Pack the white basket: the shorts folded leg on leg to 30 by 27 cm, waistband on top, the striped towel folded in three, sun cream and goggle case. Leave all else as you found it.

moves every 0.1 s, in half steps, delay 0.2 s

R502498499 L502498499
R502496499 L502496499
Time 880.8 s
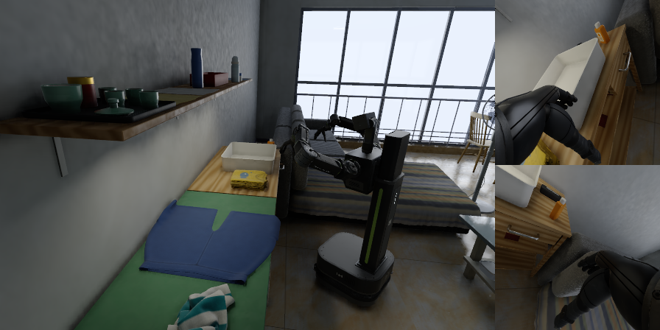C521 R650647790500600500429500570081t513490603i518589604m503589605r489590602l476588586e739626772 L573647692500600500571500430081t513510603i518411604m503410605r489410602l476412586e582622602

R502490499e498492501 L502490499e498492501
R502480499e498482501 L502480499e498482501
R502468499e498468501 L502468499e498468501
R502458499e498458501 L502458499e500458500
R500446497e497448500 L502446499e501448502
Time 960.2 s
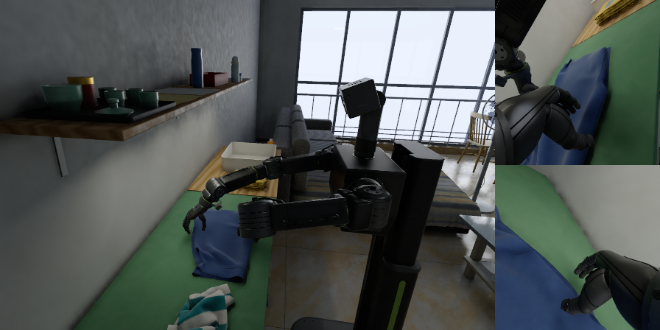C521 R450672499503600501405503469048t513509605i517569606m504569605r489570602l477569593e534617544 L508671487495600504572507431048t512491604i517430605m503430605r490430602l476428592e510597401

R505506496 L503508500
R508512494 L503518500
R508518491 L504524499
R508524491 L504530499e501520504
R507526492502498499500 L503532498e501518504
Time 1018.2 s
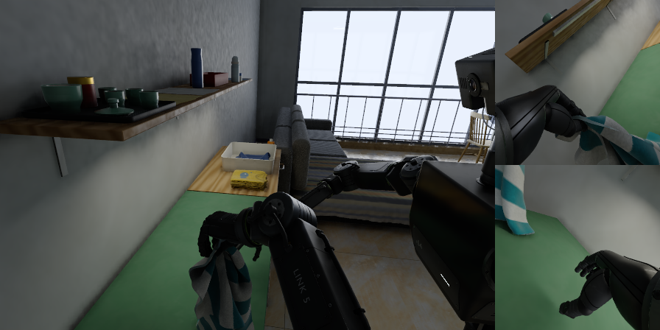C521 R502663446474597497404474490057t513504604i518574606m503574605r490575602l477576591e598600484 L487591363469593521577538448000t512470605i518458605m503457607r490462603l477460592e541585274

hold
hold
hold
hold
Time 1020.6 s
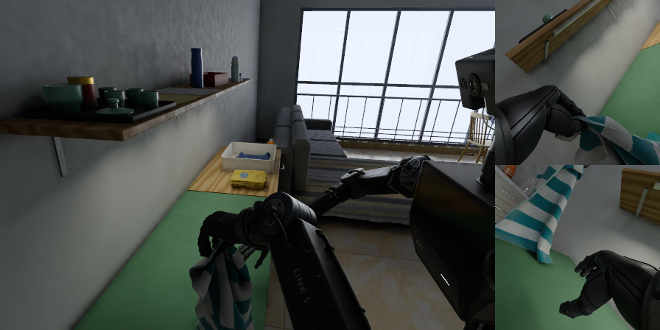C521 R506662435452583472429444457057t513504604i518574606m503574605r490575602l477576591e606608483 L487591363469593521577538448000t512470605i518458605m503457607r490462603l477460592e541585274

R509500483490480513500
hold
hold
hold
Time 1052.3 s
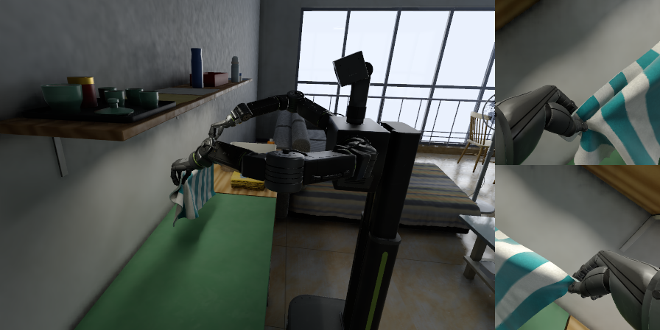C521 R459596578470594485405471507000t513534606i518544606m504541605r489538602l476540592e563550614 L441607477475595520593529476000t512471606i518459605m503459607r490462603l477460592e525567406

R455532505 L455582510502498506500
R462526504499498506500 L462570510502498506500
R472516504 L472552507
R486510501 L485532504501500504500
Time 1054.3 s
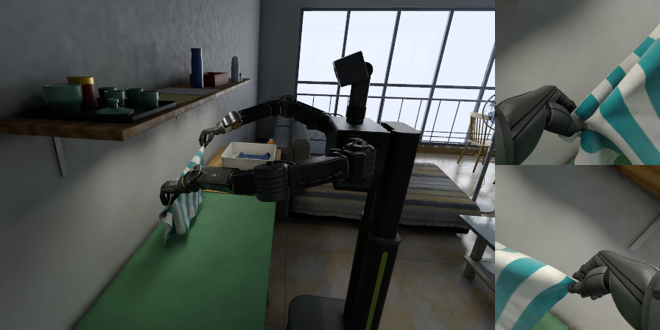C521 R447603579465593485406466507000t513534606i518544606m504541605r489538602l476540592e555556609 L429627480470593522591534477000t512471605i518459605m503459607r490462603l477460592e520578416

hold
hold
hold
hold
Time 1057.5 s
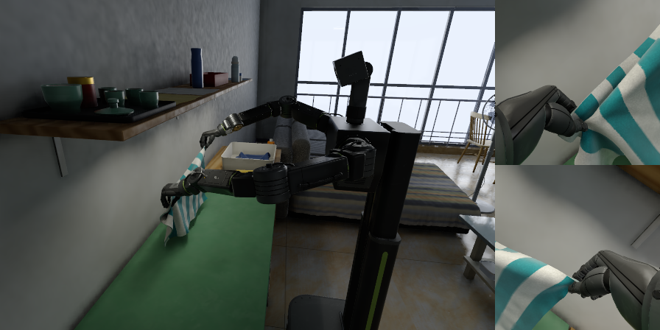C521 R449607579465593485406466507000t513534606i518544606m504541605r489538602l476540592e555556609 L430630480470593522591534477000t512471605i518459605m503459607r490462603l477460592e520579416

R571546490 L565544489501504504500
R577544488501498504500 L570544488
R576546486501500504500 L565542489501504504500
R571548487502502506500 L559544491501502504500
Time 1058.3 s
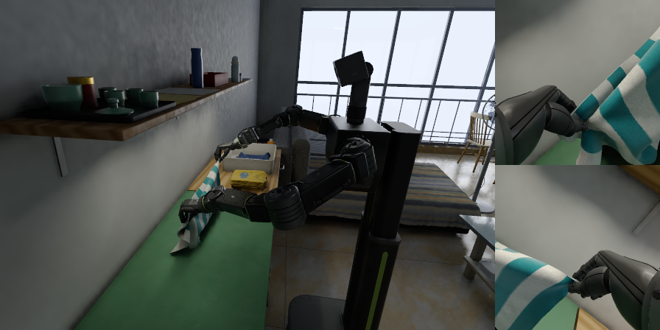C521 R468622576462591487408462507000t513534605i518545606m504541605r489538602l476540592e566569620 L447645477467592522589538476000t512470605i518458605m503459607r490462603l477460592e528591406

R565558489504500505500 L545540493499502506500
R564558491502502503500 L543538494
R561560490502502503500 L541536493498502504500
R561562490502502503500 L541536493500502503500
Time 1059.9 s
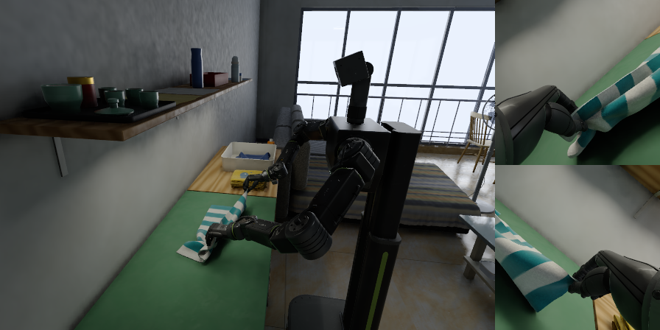C521 R504661570454589495411454506000t513535605i518545606m504541605r489538602l476540592e582593624 L471667474460589522584545472000t512470605i518458605m503459607r490462603l477460592e543607398

R558558490504502505500 L541532493501500507500
R554552491504500505500 L539530495501500507500e519516498
R545542493 L533524494499498506500
R535532493501500504500 L528518496
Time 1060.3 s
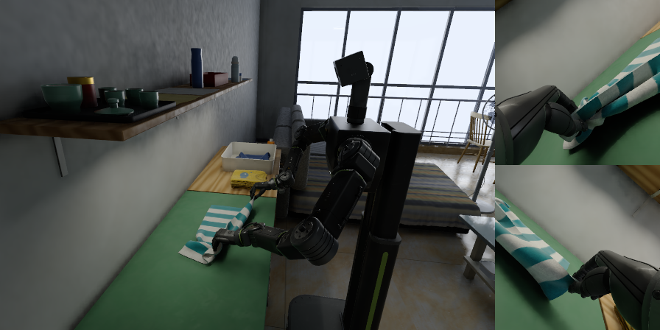C521 R513670569452588497412452506000t513535605i518545606m504541605r489538602l476540592e583598623 L476673473457587522583548472000t512470605i518458605m503459607r490462603l477460592e547611397

R522520495 L519512498500500503500
R513510497
hold
hold
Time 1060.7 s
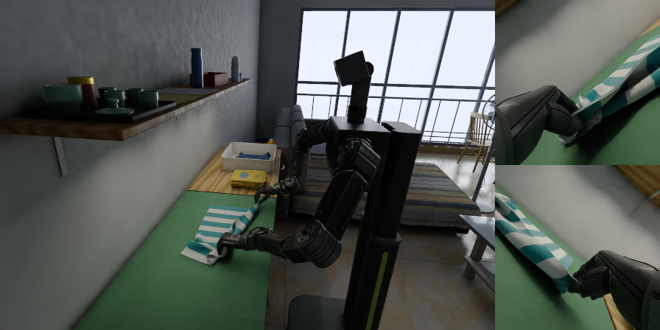C521 R518675568450587498413450506000t513535605i518545606m504541605r489538602l476540592e584602622 L480676472455587521582550472000t512470605i518458605m503459607r490462603l477460592e549612397

hold
hold
hold
L500498500
R501500502 L499500498
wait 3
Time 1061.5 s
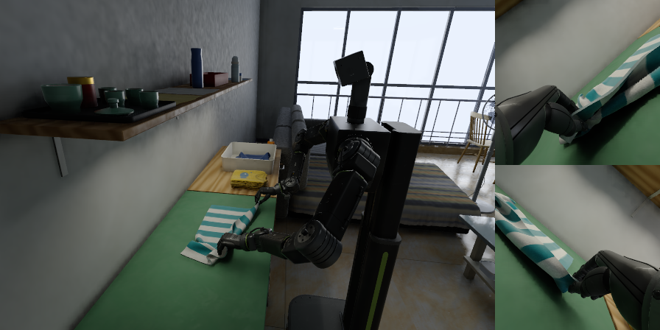C521 R518676568450587498413450506000t513535605i518545606m504541605r489538602l476540592e584602621 L480676472454586522582550472000t512470605i518458605m503459607r490462603l477460592e549613397

L504500499t507454469
L507500499t505464481i497517491m501508494r499494500l498495501
L509502498t501490495i499497499m500490500r499486501l498487501
L510502497t500510499i500483500m500482498r499481500l500479500
L510502497t500515499i499481500m502482499r500481500
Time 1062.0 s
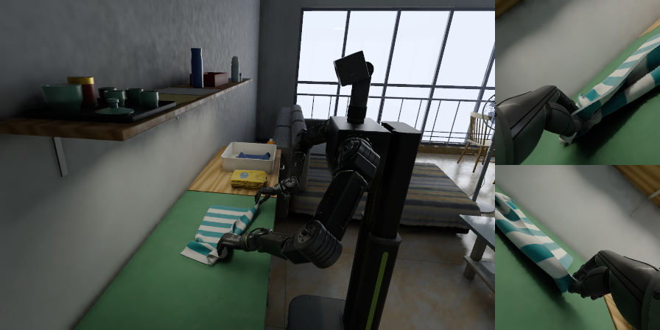C521 R518676568450587498413450506000t513535605i518545606m504541605r489538602l476540592e584602621 L480676472454586522582550472000t512470605i519457606m502458607r489459603l476457592e549613397

L510502497t501517500i499483499m502486499r501490499l501491499
L510502497t500508500i499493499m501495500r501495499l501495499
L510504497t500502500i500499500
Lt500499500i500502500m500501500
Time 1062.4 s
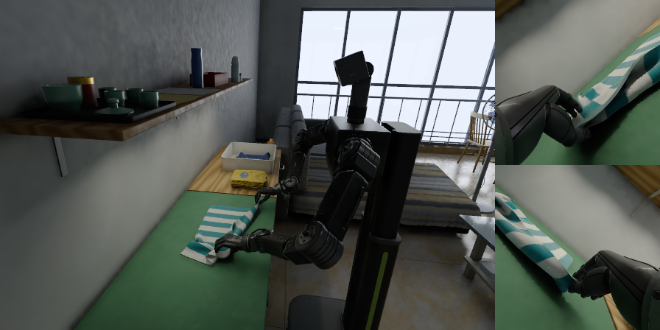C521 R518676568450587498413450506000t513535605i518545606m504541605r489538602l476540592e584602621 L482677472454586522582550472033t513483604i517438605m503438605r489440602l476439592e550613397

L508502497
L508502497i500501500
hold
L504500499
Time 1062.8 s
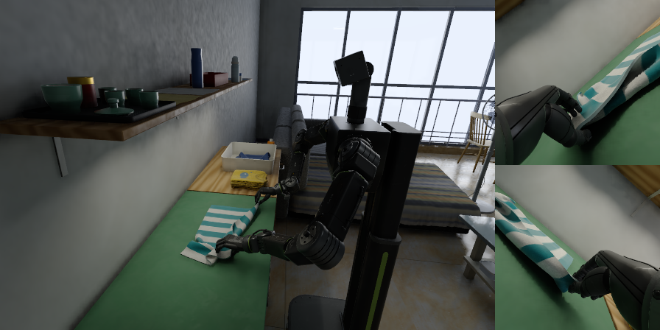C521 R518676568450587498413450506000t513535605i518545606m504541605r489538602l476540592e584602621 L483677471454586522582550472032t513483604i517439605m503438605r490439602l477436591e551613396

hold
hold
L498498497502500506500
L493500495503500510500
L491500492505500516500
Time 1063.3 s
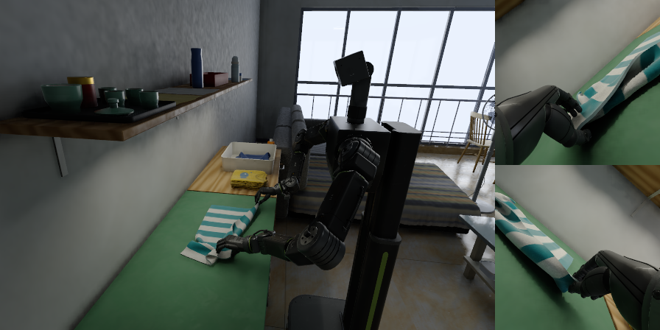C521 R518676568450587498413450506000t513535605i518545606m504541605r489538602l476540592e584602621 L483677471454586522582550472032t513483604i517439605m503438605r490439602l477436591e551613396

L491500492505500516500
L495500494506500513500
hold
hold
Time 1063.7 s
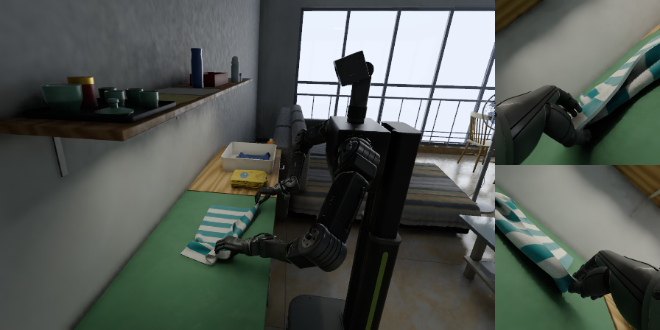C521 R518676568450587498413450506000t513535605i518545606m504541605r489538602l476540592e584602621 L482677470449583523578556473032t513483604i517439605m503438605r490439602l477436591e552615397

hold
L500498500
hold
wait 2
L503498500t500496500i500505500m500505500r500504500l500506500
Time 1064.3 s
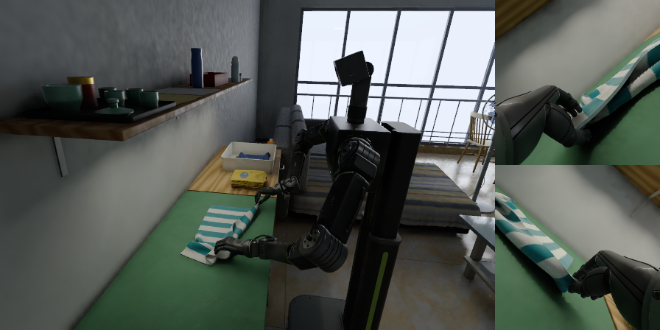C521 R518676568450587498413450506000t513535605i518545606m504541605r489538602l476540592e584602621 L481677470446581525576559474032t513483604i517439605m503438605r490439602l477436591e553616397

L504498499
L506496498t500496500i500505500m500505500r500504500l500506500
L506496498t500497500i500505500m500505500r500504500l500505500
L506496498t500497500i500505500m500505500r500504500l500505500
L506496498t500497500i500505500m500505500r500504500l500505500
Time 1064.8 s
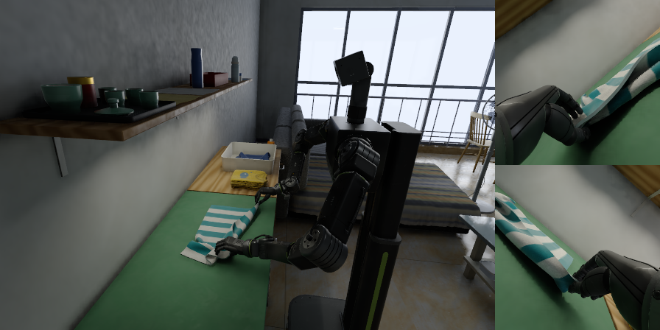C521 R518676568450587498413450506000t513535605i518545606m504541605r489538602l476540592e584602621 L481677470446581525576559474023t513479604i517444605m503443605r490442602l477442592e553615397

L506496498t500497500i500505500m500505500r500504500l500505500
L506496498t500497500i500505500m500505500r500504500l500505500
L506496498t500496500i500505500m500505500r500504500l501505500
L506496498i500505500m500505500r500505500l501505500
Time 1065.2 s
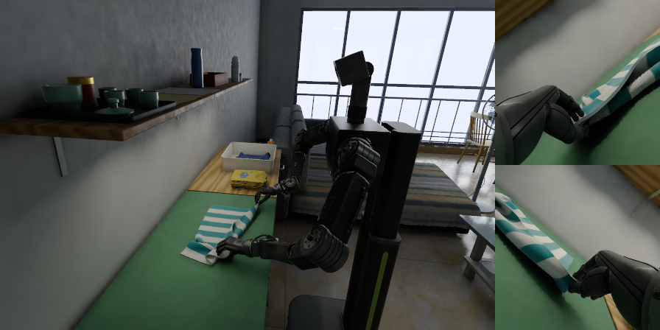C521 R518676568450587498413450506000t513535605i518545606m504541605r489538602l476540592e584602621 L482677469446581525576559474014t513476604i517449605m504449605r490447602l476448592e553615396

L506496498t500496500i500506500m500506500r500505500l500505500
L506496498t499496500i500506499m500506499r500505500l500505500
Lt499496500i500506498m500506499r500505500l500505500
Lt500495500i500505498m500505499r500505500l500504500
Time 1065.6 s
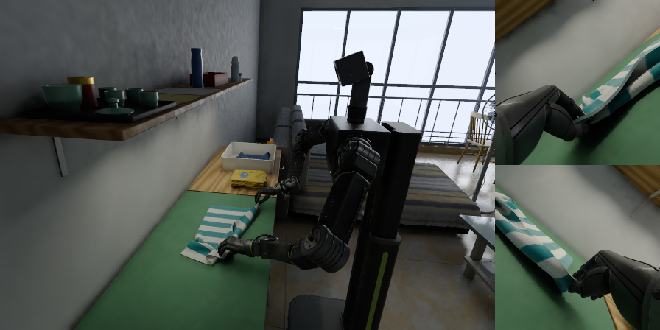C521 R518676568450587498413450506000t513535605i518545606m504541605r489538602l476540592e584602621 L483676469446581525576559474005t513472604i517455606m503455606r489453602l477454592e554615396

Lt500494500m500504500r500505500
Lt500496499i500501500m500501499r500505500
Lt502479492i499510496m501507496
Lt505463480i497519490m501512493
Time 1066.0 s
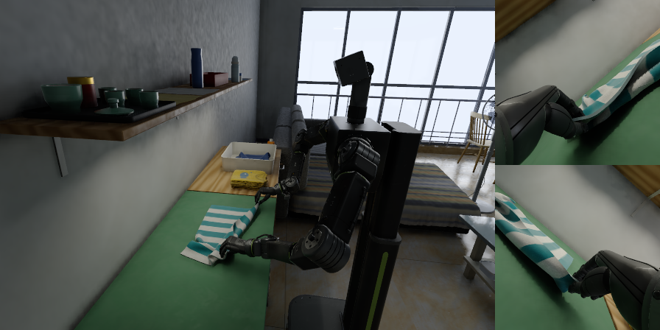C521 R518676568450587498413450506000t513535605i518545606m504541605r489538602l476540592e584602621 L483676469446581524576559474001t512472605i518458605m503459606r489459602l476460592e554615395

Lt508455469i496525485m502515491
hold
Lt507458470
Lt507458470
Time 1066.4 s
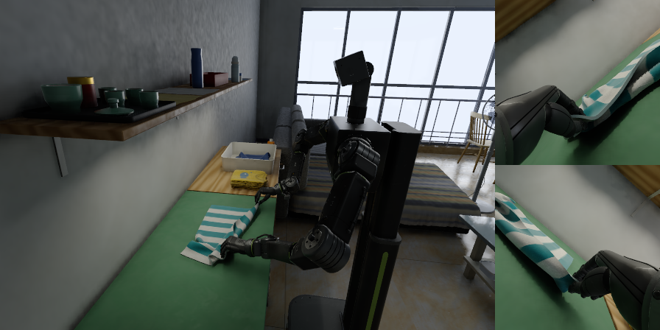C521 R518676568450587498413450506000t513535605i518545606m504541605r489538602l476540592e584602621 L483676469446581525576559474000t513468605i519458605m504460606r489462602l476460592e554615395

L502498499i496525485
R500486500 L508486497499498498500
R498472501 L512472493499498496500
R492450503499500498500 L518450491499496493500
R488434504498500497500 L521432488500496490500
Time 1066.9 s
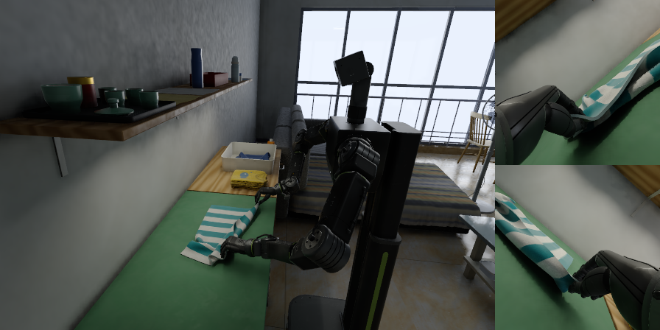C521 R518676568450587498413450506000t513535605i518545606m504541605r489538602l476540592e584602622 L483676469446581524576559474000t513468604i518458605m503460606r489462602l476460592e554614395

R482418506496498495500 L523416490500496490500e502444463
R478408507495498494500 L521408488499496488500e499436463
R472406507 L515404490499498488500
R468406508496498495500e511446517 L509406493500498487500
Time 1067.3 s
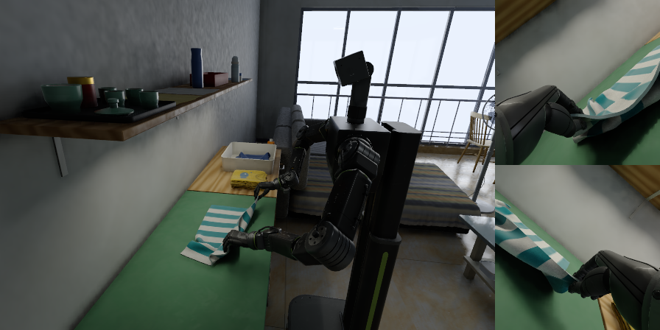C521 R517669569451587497413451506000t513535605i518545606m504541605r489538602l476540592e586597624 L486669468449583523579556475000t513468604i518458605m503461606r489462602l476460592e555608391

R462408510496498495500e506448513 L498408497501500489500
R456410509496496495500 L487412500501500489500
R449414510496496495500 L476414501501500489500
R443416512496498495500 L465416504501498489500
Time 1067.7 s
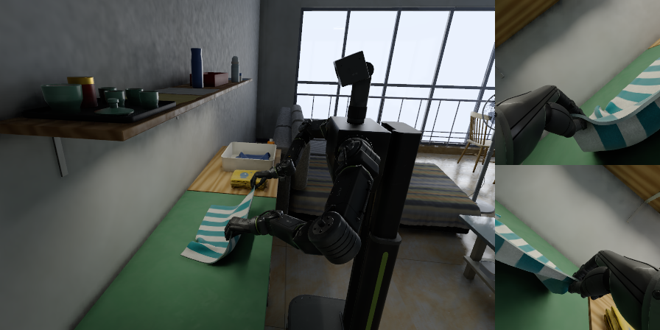C521 R512655570454589495411454506000t513535605i518545606m504541605r489538602l476540592e589589627 L488654466454586522583551476000t513468604i518458605m503461606r489462602l476460592e555599386

R436418512495498497500 L455418505501498492500
R431418513495498497500 L448420508501500492500
R429420513 L441422509501500492500
R426422513498498497500 L436422509501500492500
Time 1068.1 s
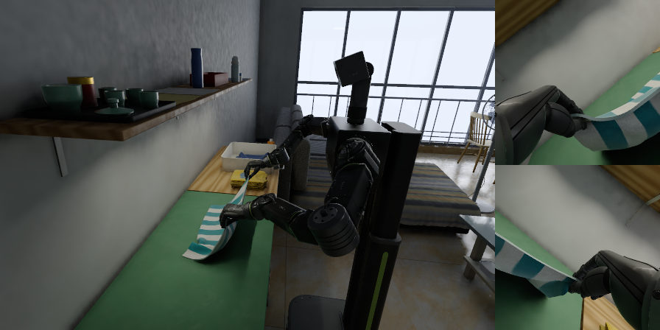C521 R503640572457590492410457506000t513535605i518545606m504541605r489538602l476540592e588583628 L483640466459589522586545477000t512468604i518458605m503461606r489462602l476460592e553593385

R423426512498500497500e457462491 L433426509502500493500
R423428512498500497500i496471484 L433428509501500494500
R423430512498500497500 L433430509501500494500
R423432512499500496500 L433434509
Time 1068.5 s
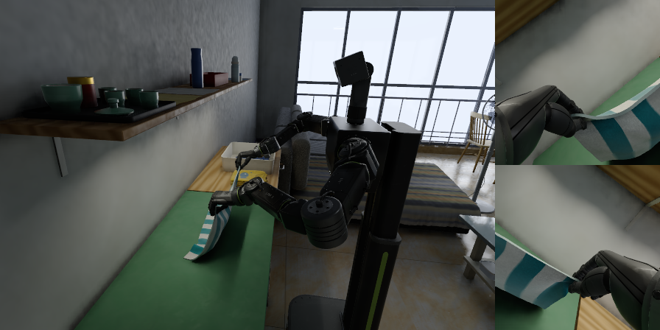C521 R491628574459591490409459506000t513535605i518545606m504541605r489538602l476540592e583578627 L473629468464590523588541478000t512468604i518458605m503461606r489462602l476460592e547589387

R423436512 L430436512501500494500e452474533
R420438512500500497500 L427438511e450470537
R419440513500500497500 L423440512499500496500e448470541
R416440513 L419440513
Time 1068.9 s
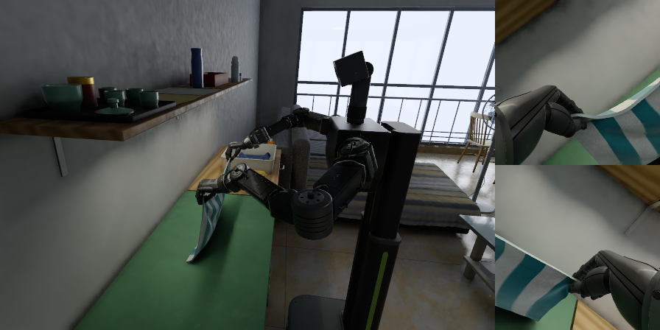C521 R479618576461592489408462506000t513535605i519545606m504541605r489538602l476540592e576572625 L462619469467591523590538477000t512468604i518458605m503461606r489462602l476460592e541586391

R416442513500500497500 L416444513498500497500
R414444514e439460459 L411446514
R419450513500500497500 L414450514499498498500
R423456512 L419456513
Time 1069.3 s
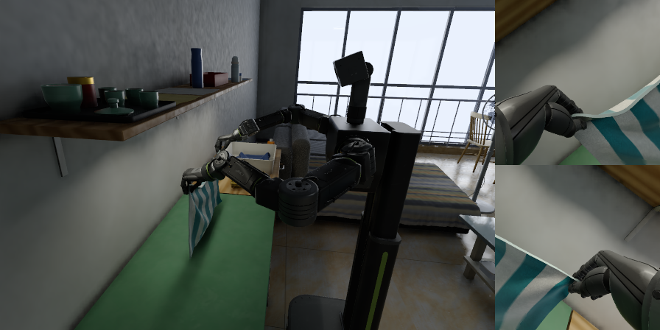C521 R465610578463592488407464506000t513535605i519545606m504541605r489538602l476540592e568567620 L450610471469592522590536477000t512468604i518458605m503461606r489462602l476460592e533581397

R436464509 L432464510500498500500
R451472508500500500500 L448472508
R471482505 L468482505500500500500
hold
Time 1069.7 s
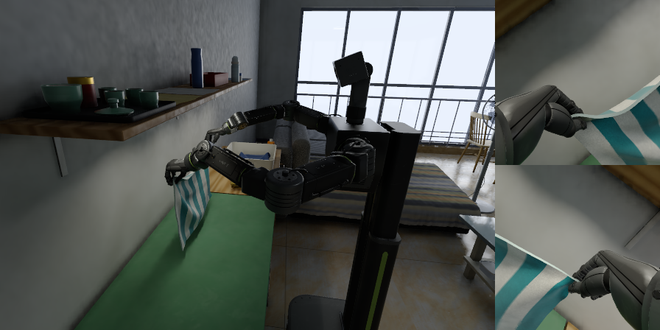C521 R453603580465593488406465506000t513535605i519545606m504541605r489538602l476540592e559561614 L437603474470593522591534477000t512468604i518458605m503461606r489462602l476460592e526578406

R498494501500502500500
hold
hold
hold
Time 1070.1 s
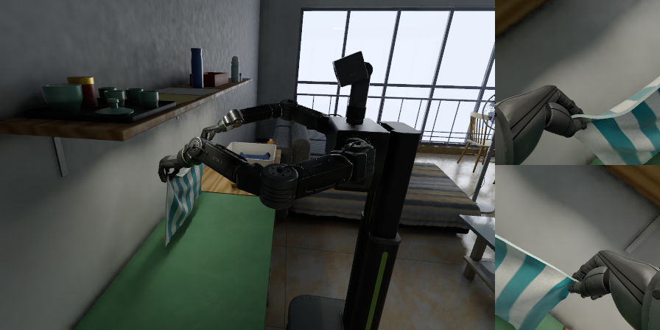C521 R449601580465593488406465506000t513535605i519545606m504541605r489538602l476540592e557560612 L432601474471593522591534477000t512468604i518458605m503461606r489462602l476460592e523577409

hold
hold
hold
hold
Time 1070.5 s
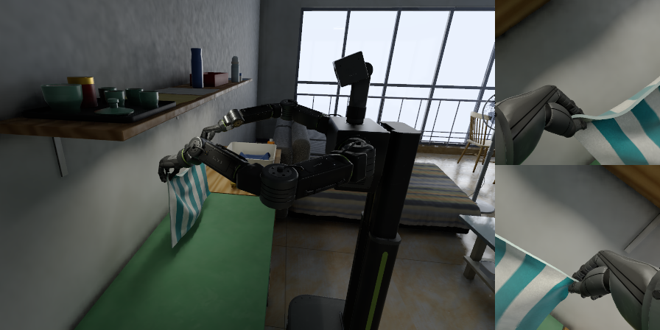C521 R449601581465593488406466507000t513535605i519545606m504541605r489538602l476540592e556560612 L432601474470593522591534477000t512468604i518458605m503461606r489462602l476460592e523577409

hold
hold
hold
R504510499 L505510496
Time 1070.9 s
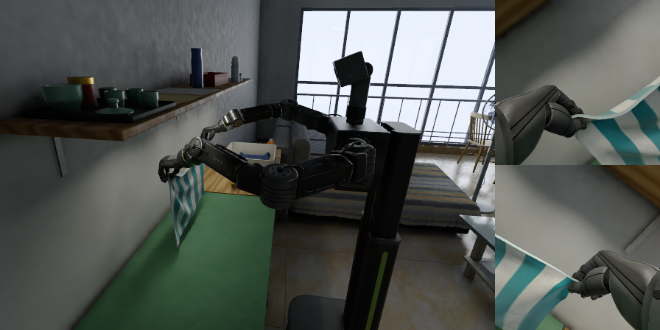C521 R449601581465593488406466507000t513535605i519545606m504541605r489538602l476540592e556560612 L432601474470593522591534477000t512468604i518458605m503461606r489462602l476460592e523578409

R508522501 L508522494
R516538500 L515538490
R524548501 L523548490
R540554496 L537552489
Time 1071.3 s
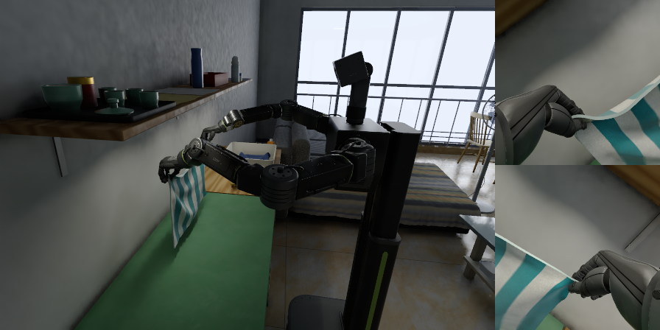C521 R449602581465593488406466507000t513535605i519545606m504541605r489538602l476540592e556561612 L432602474470593522591534477000t512468604i518458605m503461606r489462602l476460592e524578409

R555554495 L554554488501500502500
R568552490500500503500e538528532 L567552488500500503500e535522457
R575550489501500504500 L577552488501500504500e538522458
R577552488 L577552488
